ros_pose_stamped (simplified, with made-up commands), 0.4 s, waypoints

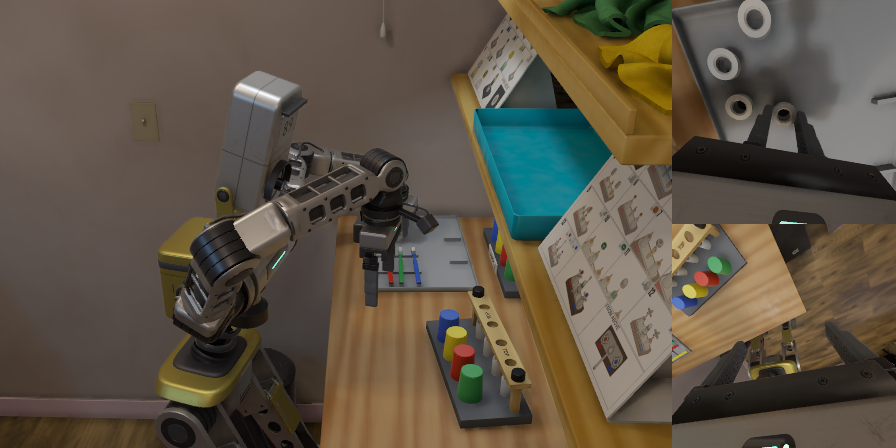R 368 -166 1230, 0 0 -100, 0 -100 0, 110. L 216 694 874, 2 17 -98, 99 -10 0, 32. Base. Camera 633 -1291 1932, -26 85 -46, 96 29 -1
right_pose: {position: {x: 0.3676, y: -0.1665, z: 1.2300}, orientation: {x: 1.000, y: 0.000, z: 0.000, w: 0.000}}
right_gripper: {position: 0.1100}
left_pose: {position: {x: 0.2157, y: 0.6936, z: 0.8741}, orientation: {x: -0.739, y: -0.668, z: -0.067, w: 0.058}}
left_gripper: {position: 0.0317}
base: {forward: 0.0000, left: 0.0000, turn_left: 0.000}

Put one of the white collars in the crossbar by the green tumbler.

right_pose: {position: {x: 0.3676, y: -0.1667, z: 1.2302}, orientation: {x: 1.000, y: 0.000, z: 0.000, w: 0.000}}
left_pose: {position: {x: 0.2804, y: 0.5687, z: 0.9497}, orientation: {x: -0.833, y: -0.546, z: -0.074, w: 0.046}}
left_gripper: {position: 0.0268}
